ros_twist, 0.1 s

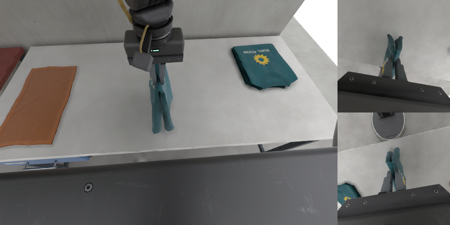R 364 4 1161, 0 0 -100, -2 100 0, 8. L 562 9 1161, 0 0 -100, 1 -100 0, 8. Base. Camera 115 -5 1442, 47 -4 -88, -7 -100 0

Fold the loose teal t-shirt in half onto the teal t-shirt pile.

right_twist: {linear: {x: -0.011, y: -0.029, z: 0.029}, angular: {x: 0.00, y: 0.00, z: 0.36}}
right_gripper: {position: 0.008}
left_twist: {linear: {x: -0.003, y: 0.017, z: 0.028}, angular: {x: 0.00, y: 0.00, z: 0.29}}
left_gripper: {position: 0.007}
cmd_vel: {linear: {x: 0.000, y: 0.000}, angular: {z: 0.00}}
